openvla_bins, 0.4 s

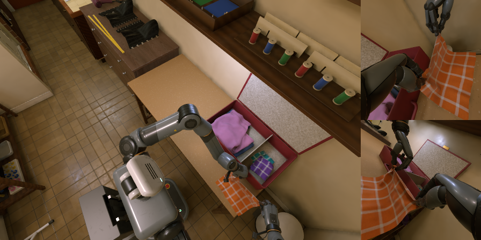R 455 471 976, 10 4 99, 19 -98 2, 0, tips 17 41 124, 24 51 125, 6 46 123, -14 43 56. L 346 340 1061, 0 49 87, -99 -13 8, 0, tips 18 -44 121, 24 -58 126, 6 -51 123, -14 -43 56. Base. Camera 1218, 0 -47 -88

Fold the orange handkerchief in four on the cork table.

116 139 136 142 127 120 0 126 118 135 129 133 131 128 133 132 128 129 128 125 136 138 127 134 129 0 128 128 128 128 128 128 128 128 128 128 128 128 128 128 128
